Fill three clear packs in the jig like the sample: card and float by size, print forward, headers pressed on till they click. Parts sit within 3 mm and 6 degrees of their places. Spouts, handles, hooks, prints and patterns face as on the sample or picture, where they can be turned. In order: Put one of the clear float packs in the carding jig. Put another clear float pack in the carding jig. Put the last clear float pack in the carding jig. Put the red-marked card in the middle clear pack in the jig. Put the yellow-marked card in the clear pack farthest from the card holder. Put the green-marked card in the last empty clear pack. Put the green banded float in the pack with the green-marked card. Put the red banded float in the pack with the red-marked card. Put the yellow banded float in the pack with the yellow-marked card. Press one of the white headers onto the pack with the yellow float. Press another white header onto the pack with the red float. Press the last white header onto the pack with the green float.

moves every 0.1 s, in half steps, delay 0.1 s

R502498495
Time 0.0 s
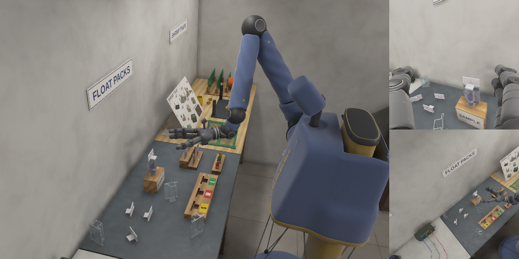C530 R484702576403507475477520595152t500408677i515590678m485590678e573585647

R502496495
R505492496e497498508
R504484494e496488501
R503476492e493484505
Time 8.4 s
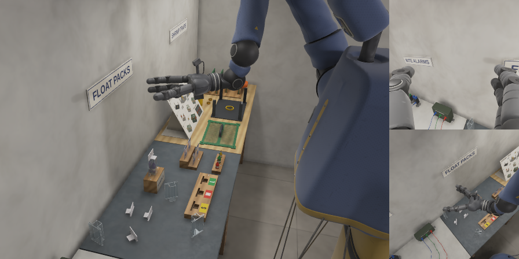C530 R472604491404509475477519595152t500411677i515587679m485587679e561486563

R464570491507506480500t500510499i500490499m500490499e431566547
R456586492507506475500t500508499i500490499m500490499e436560530
R453592491507506474500t500507500i500489500m500489500e443554519
R455594490502504473500t500506500i500488500m500488500e445558524
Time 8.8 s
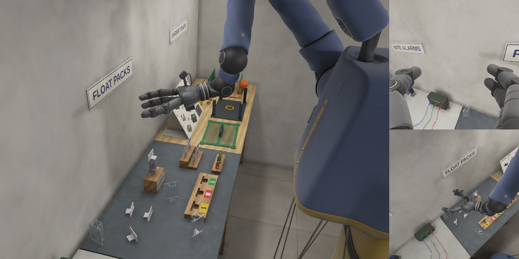C530 R462623490406526480484518597122t500426676i515571678m485571678e545500569

R455596490502504471500t500506500i500487500m500487500e445564530
R452594493500502472500t500507500i500488500m500488500e448568532
R450596494498502473500t500508500i500488500m500488500e449570529
R450594494495502476500t500508500i500488500m500488500e449570518
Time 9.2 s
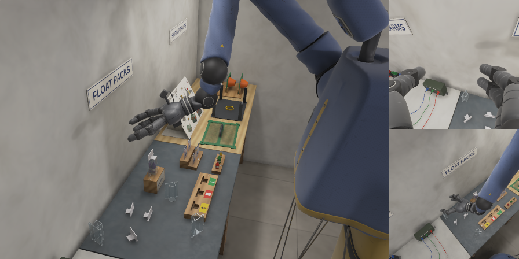C530 R451644489412544482491520598100t500433677i515556678m485556678e534513572

R449596492496504478500t500509500i500488500m500488500e447574513
R449596490496506480500t500509500i500488500m500488500e445574509
R451596490496506480500t500510500i500488500m500488500e447574497
R451596491498508479500t500510500i500488500m500488500e447572487
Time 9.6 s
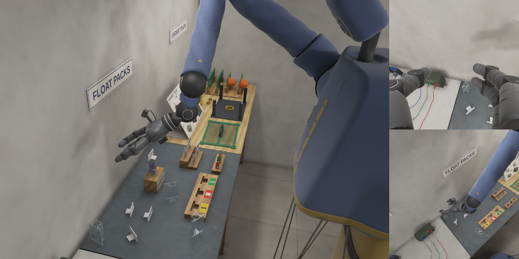C530 R442663487418555484497524597079t500443677i515544678m485544678e525524572

R451598491499510481500t500511500i500495500m500495500e447574476
R451598491500512483500t500512500i500495500m500495500e447576463
R453598491502516484500t500512500
R452596489505518485500t500503500i500499500m500499500
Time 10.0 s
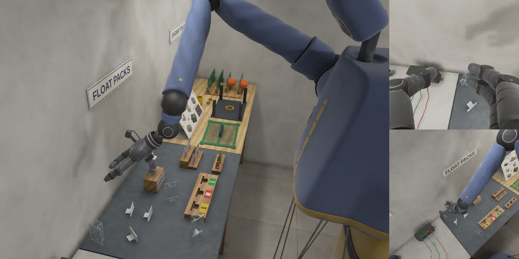C530 R431685486425566490508524597057t500456677i515536678m485536678e514539566

R452598487507520484500t500507499i500492499m500492499
R452598487509522484500t500504500i500499500m500499500e452588422
R452598487510526483500t500508499i500495499m500495499
R452596487510528483500t500517496i500490497m500490497
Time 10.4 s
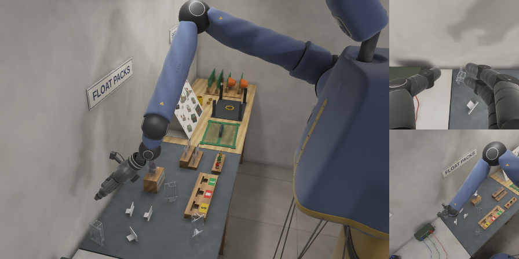C530 R419709484435575506527516595045t500464676i515531678m485531678e502561548

R454596486512528482500t500501500i500502500m500502500
R456592487512528482500
R461582488511528485500
R470556490508522488500e487598441
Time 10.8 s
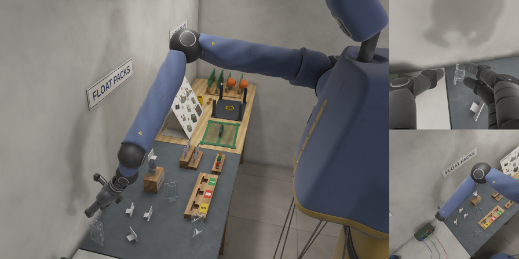C530 R409729483448582524547504588043t500466676i515532678m485532677e496583530

R483534494506514493500e493578473
R494512500e495548493
hold
hold
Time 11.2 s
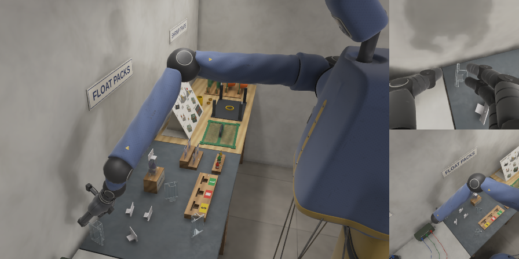C530 R407734482452583529552500585045t500465676i515533678m485533678e495593527

R504496499500500500500
hold
R502500499
R501506504e499520507
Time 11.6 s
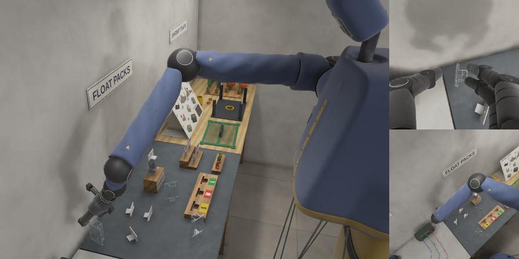C530 R407734482452583529552500585045t500465676i515533678m485533678e495593527

R504516511e497536519
R510534524e497558542
R513552533500502500500e500584558
R510562526e504602552
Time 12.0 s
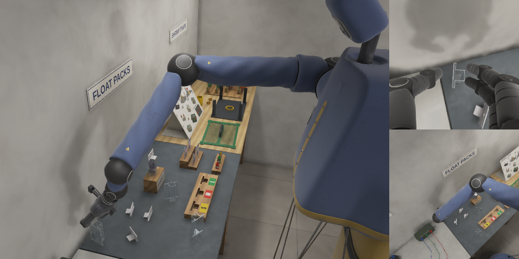C530 R408740485453583529553500585045t500465676i515533678m485533678e495598532

R505566513e507604534
R504554500e508582514
R504532499e506552510
R502512495e504530505
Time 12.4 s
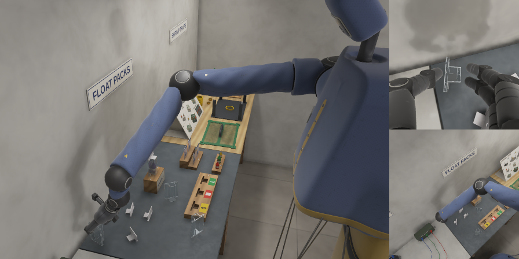C530 R409752488453583530553500585045t500465676i515533678m485533678e495617540

hold
hold
Rt500503500i500497500m500497500
Rt500504500i500496500m500496500
Rt500504500
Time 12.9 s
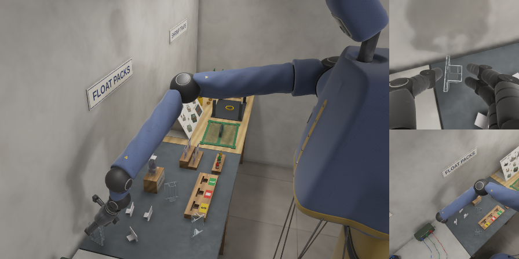C530 R409753488453583530553500585044t500466676i515533678m485533678e496620541

Rt500504500i500496500m500496500
Rt500504500i500496500m500496500
Rt500504500
Rt500504500i500496500m500496500
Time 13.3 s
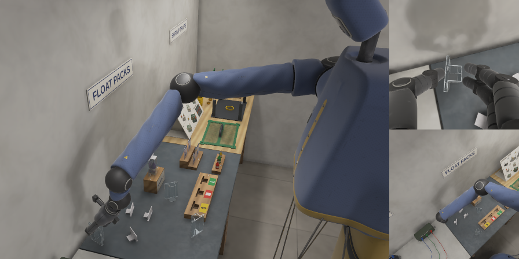C530 R409753488453583530553500585034t500471676i515528678m485528678e496620541

Rt500504500i500496500m500496500
Rt500501500
Ri500501500m500501500
Rt500504499i500499500m500499500
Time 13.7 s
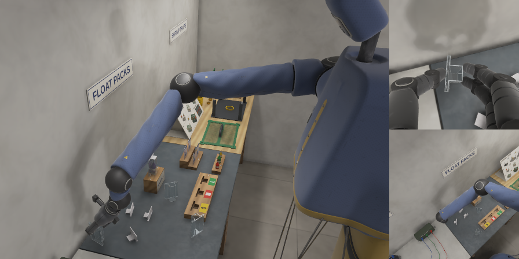C530 R409753488453583530553500585028t500474677i515525678m485525678e496620541

hold
Ri500497499m500497499
Rt500504499i500496499m500496499
hold
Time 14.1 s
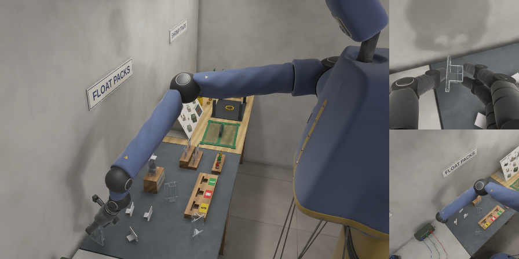C530 R409753488453583530553500585027t500475676i515525678m485525678e496620541

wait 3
R503494497
R505494496
hold
hold
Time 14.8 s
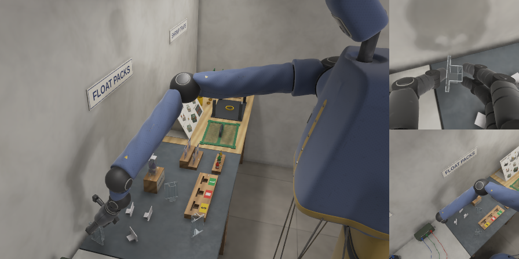C530 R409753488453583530553500585026t500475676i515524678m485524678e496620541

hold
R502484499
R504468499
R512442504500504500500
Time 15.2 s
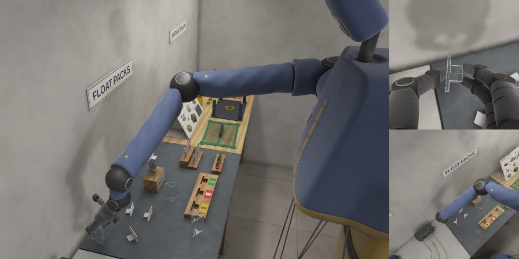C530 R409751488453583530553500585026t500475676i515524678m485524678e496619541

R530428512500510500500
R558438526500522500500
R587466534502530499500e500482517
R601486542502536499500e498468494
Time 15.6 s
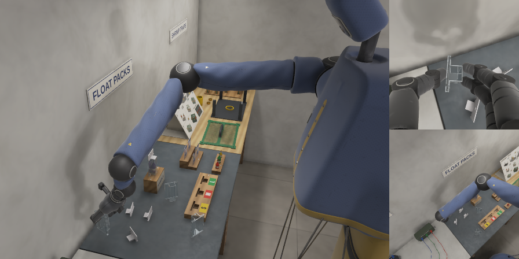C530 R418739492456583534562501579026t500475676i515524678m485524678e495611546

R601494544502538499500e495444476
R601496544501540497500e496438467
R604498545501540497500e498446473
R604498545503538497500e499458477
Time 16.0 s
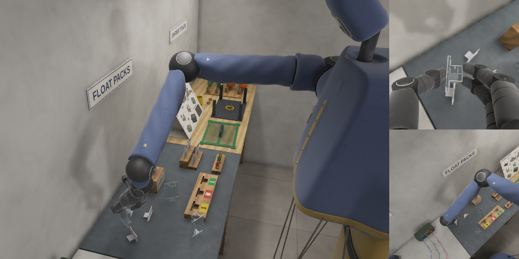C530 R439739502465583544580502560026t500475676i515524678m485524678e495600545

R605496547503538497500e500458478
R605500547501540497500e501478497
R605498547501540497500e502476506
R605498547501540497500e502480506
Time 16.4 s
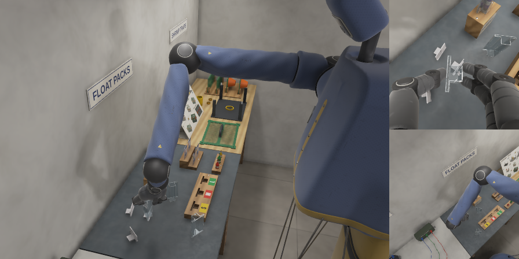C530 R461738512479583552593501536026t500475676i515524678m485524678e495591542

R603498547501538497500e503470503
R605498547501540497500e504474509
R605496547501540497500e504490533
R602498545501538497500e505486535
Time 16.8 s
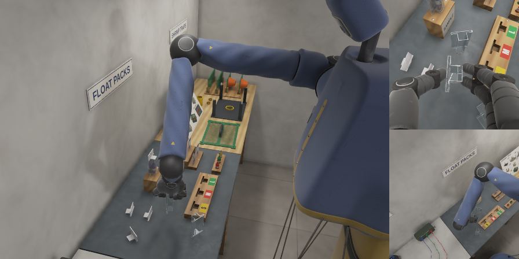C530 R482738523493583555599501510026t500475676i515524678m485524678e496585544

R601500548501538497500e506480526
R595500544501536497500e507492538
R586504537501532497500e506510553
R556514523499522498500e503522535
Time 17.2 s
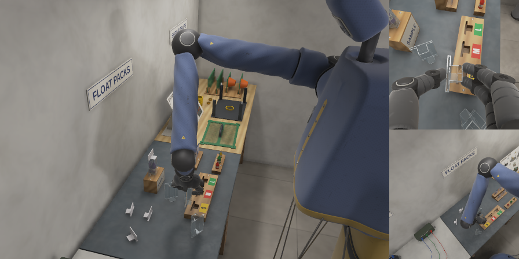C530 R503738533508583555599501485026t500475676i515524678m485524678e497582551

R528522510e500524515
R509516501501504497500e499522507
Re499510503
hold
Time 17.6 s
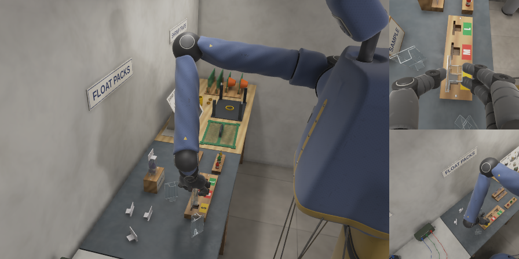C530 R508742536513583554597500478026t500475676i515524678m485524678e497586556

hold
hold
R501500497
R501502497499502498500
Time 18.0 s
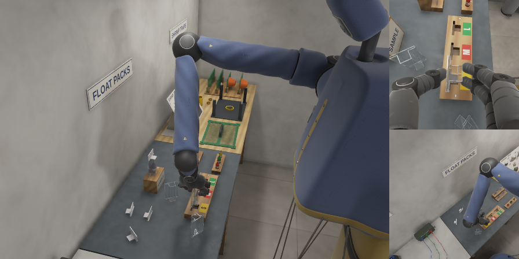C530 R508742536513583554597500478026t500475676i515524678m485524678e497586556

R502504495
R502506495499502496500
R502508495
R502506495500500496500
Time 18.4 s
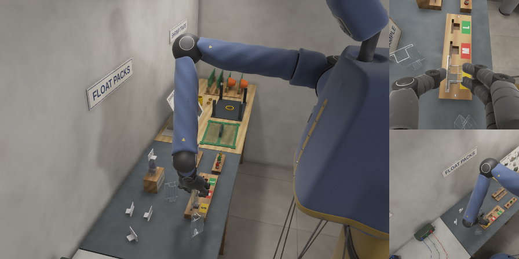C530 R508744535516583553597497476026t500475676i515524678m485524678e497588556

R502504495
R501504497499502498500
R501504497
R501504497
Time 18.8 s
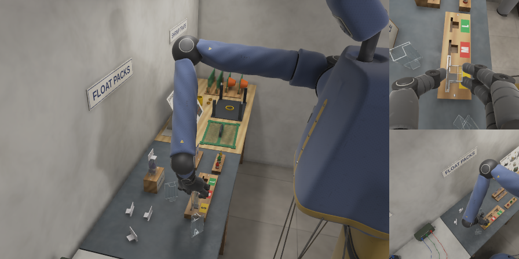C530 R508745535517583553597495476026t500475676i515524678m485524678e497589556

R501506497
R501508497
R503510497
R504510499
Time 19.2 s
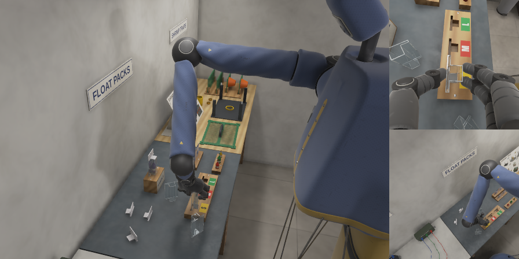C530 R508747535518583553597495475026t500475676i515524678m485524678e497591556

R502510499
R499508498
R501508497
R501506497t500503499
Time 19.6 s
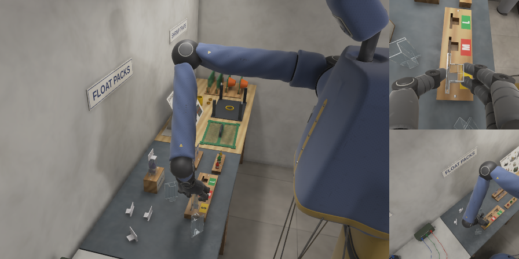C530 R508750535518583553597495475026t500476676i515524678m485524678e497593556

R501496497t500501500i500499500m500499500
Rt500499500i500501500m500501500
Rt500497500i500502500m500502500
Rt500496500i500504500m500504500
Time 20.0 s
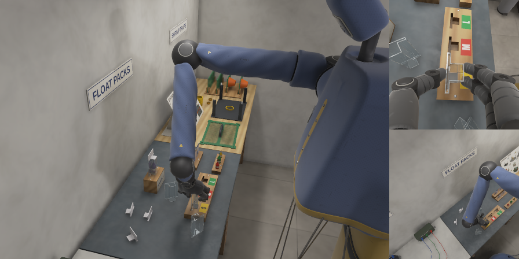C530 R508749535518583553597495476028t500474676i515525678m485525678e497593556

Rt500496500i500505500m500505500
Rt500495500
R501492497t500505500i500495500m500496500
R501482497t500505500i500495500m500495500
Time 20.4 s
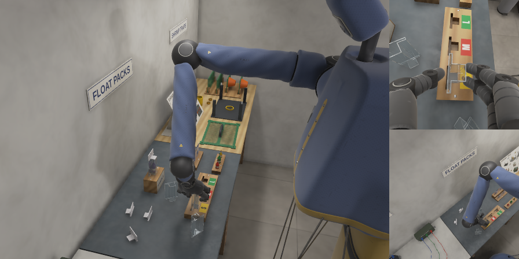C530 R508749535517583553597495476037t500469676i515529678m485529678e497593556

R501474497
R501474497i500495500m500495500
R503480497t500502500i500499500m500499500
R503488497t500505498i500497499m500498499
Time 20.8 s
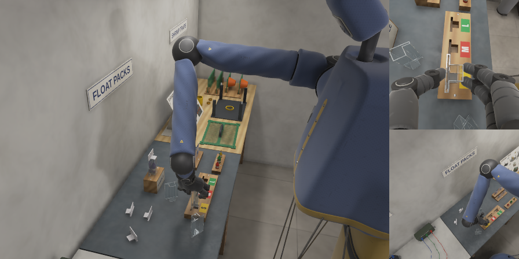C530 R508745535517583553597495476028t500474677i515524678m485524678e497590557

Ri500498499
Rt500506498i500496499m500497499
Rm500496499
R501500497
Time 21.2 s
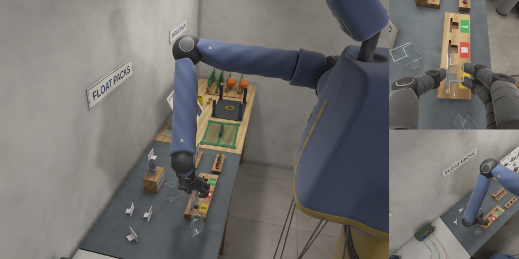C530 R508744535517583553597495476026t500476676i515524678m485525678e497589557

R501502497499500498500
R501506497
R502508499500502496500
R502508499
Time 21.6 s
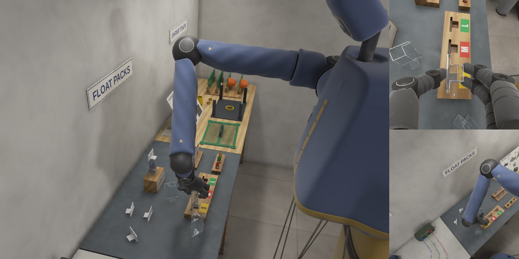C530 R508745535519583553597494475026t500476676i515524678m485524678e497590557

R501508497
R501506497499500498500
R501506497
R501506497
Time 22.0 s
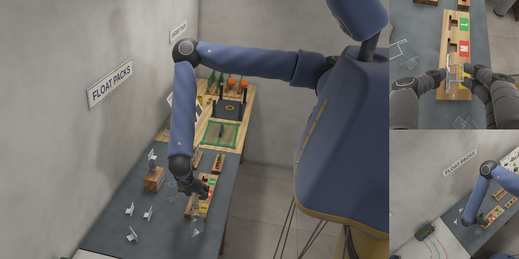C530 R508748535521583552596492475026t500476676i515524678m485524678e497592557

R503508497
R501498497
hold
hold
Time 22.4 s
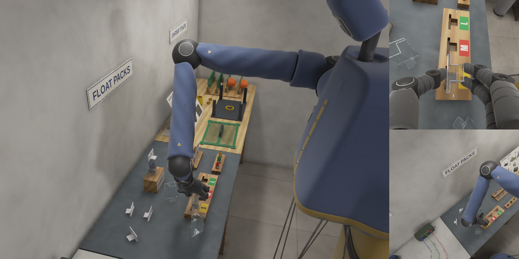C530 R508748535521583552596492475025t500476676i515524678m485524678e497593557

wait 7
R501500497
hold
hold
hold
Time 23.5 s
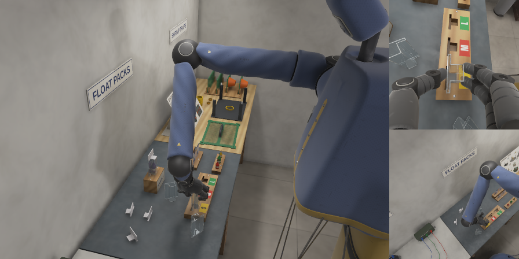C530 R508748535521583552596492475025t500476676i515524678m485524678e497593557

hold
R503498497
R503496497
R501496497
R497494499
hold
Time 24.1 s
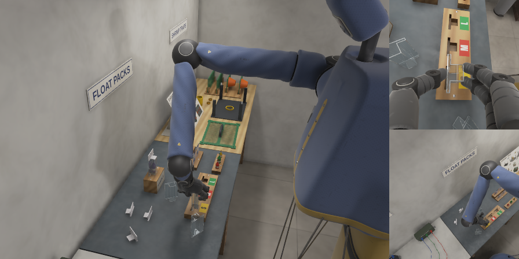C530 R508748535521583552596492475026t500476676i515524678m485524678e497593557

hold
hold
Rt500503499i500496498
R501500497
hold
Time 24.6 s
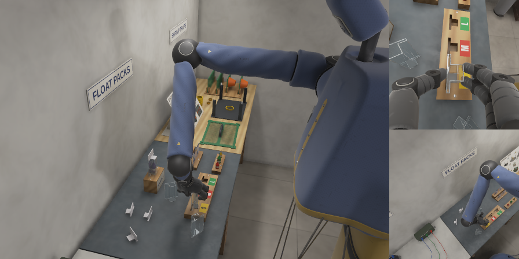C530 R508748535521583552596492475026t500476676i515524678m485524678e497592557

hold
R501498497
R501500497
hold
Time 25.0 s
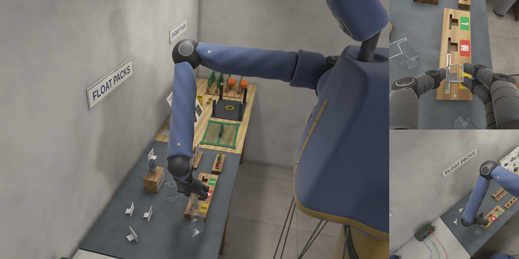C530 R508748535521583552596492475026t500476676i515523677m485524678e497593557

hold
R503500497
R504498499
R504496499
R502496499
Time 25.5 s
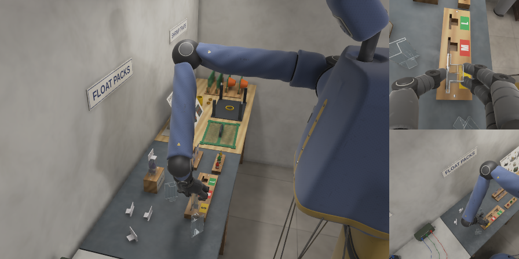C530 R508748535521583552596492475026t500476676i515524677m485524678e497593557

R501498497
hold
R501500497
hold
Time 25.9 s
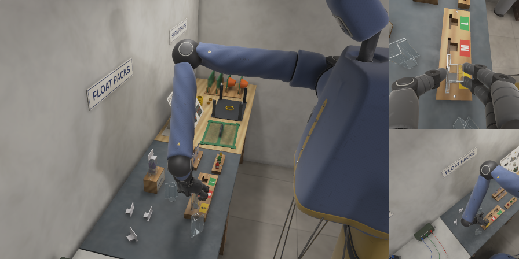C530 R508748535521583552596492475026t500476676i515524677m485524678e497593557

hold
R504500499
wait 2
R501498497
hold
R502498499
R504496499
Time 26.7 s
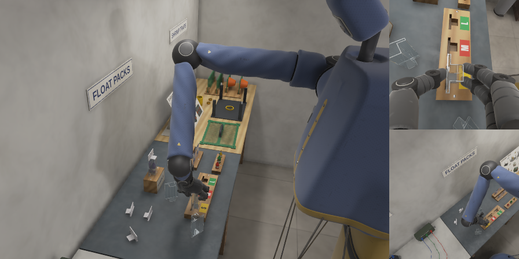C530 R508748535521583552596492475025t500476676i515524677m485524678e497593557

R506496498
R505496496
R502494495
hold
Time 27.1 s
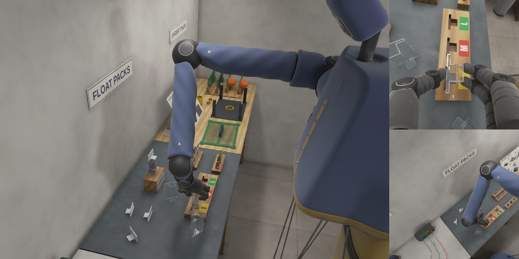C530 R509748535521583552596492475026t500476676i515524677m485524678e497593558

hold
hold
R503500497
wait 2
R501498497
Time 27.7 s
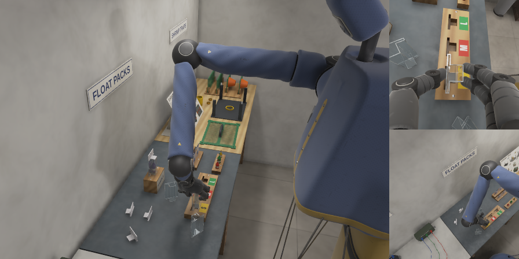C530 R509748535521583552596492475026t500476676i515524677m485524678e497593557

R501500497
hold
R501500497
hold
R499498498
R499496496
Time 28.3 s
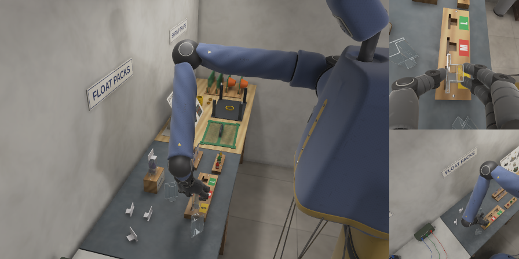C530 R509748535521583552596492475025t500476676i515524677m485524678e497593557

R498496494
R500494496
R499494498
R499494498
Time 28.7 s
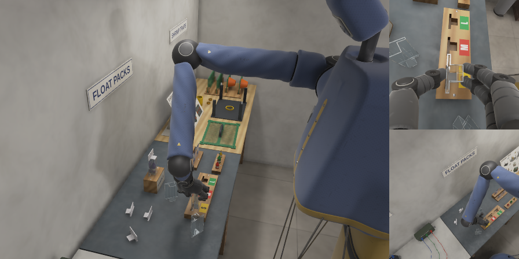C530 R508748535521583552596492475026t500476676i515524677m485524678e497593557

hold
R501498497
R501500497
R501500497
